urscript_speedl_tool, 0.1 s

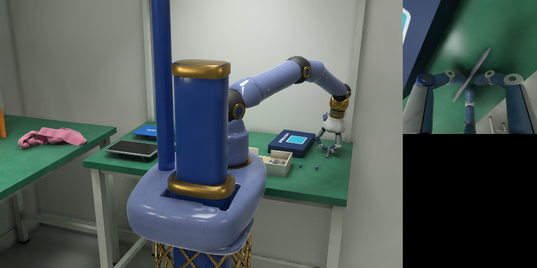R 528 653 1677, -9 100 3, 93 10 -34, 19, tips 0 -18 133, 15 9 133, -15 8 132. Base. Camera 1463, 0 32 95, 100 1 0

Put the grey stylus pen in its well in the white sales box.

speedl(in_tool([-0.008, 0.003, 0.030, 0.00, 0.00, 0.00]), a=5)
rq_move(221)
set_thumb([0.000, 0.000, 0.000])
set_index([0.000, 0.000, 0.000])
set_middle([0.000, 0.000, 0.000])
set_base([0.000, 0.000, 0.00])
